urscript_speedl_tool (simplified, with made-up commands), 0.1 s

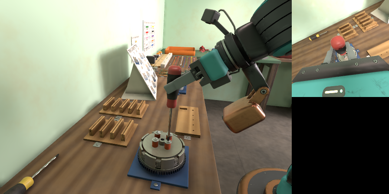R 67 130 378, -69 60 39, 49 0 87, 33. Camera 371, 0 39 92, 100 -1 0

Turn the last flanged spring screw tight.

speedl(in_tool([0.002, 0.004, 0.002, -0.49, 0.01, 0.38]), a=5)
rq_move(255)
